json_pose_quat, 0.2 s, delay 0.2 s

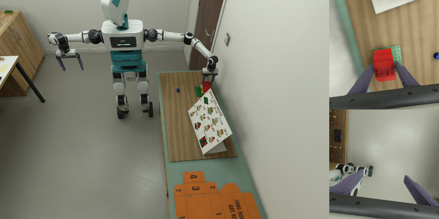R 304 -401 332, 0 0 -100, 0 -100 0, 128. L 333 713 130, 1 0 -100, -6 -100 0, 68. Base. Camera 1556 174 1336, -62 8 -78, 9 100 3
{"right": {"position": [0.304, -0.401, 0.332], "rotation": [0.000, 1.000, 0.000, 0.000], "gripper": 0.128}, "left": {"position": [0.333, 0.713, 0.130], "rotation": [0.000, -0.999, 0.032, -0.003], "gripper": 0.068}, "base": [0.000, 0.000, 0.000]}

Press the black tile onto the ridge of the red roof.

{"right": {"position": [0.303, -0.402, 0.333]}, "left": {"position": [0.331, 0.712, 0.146], "rotation": [-0.002, -0.999, 0.033, -0.002], "gripper": 0.075}}
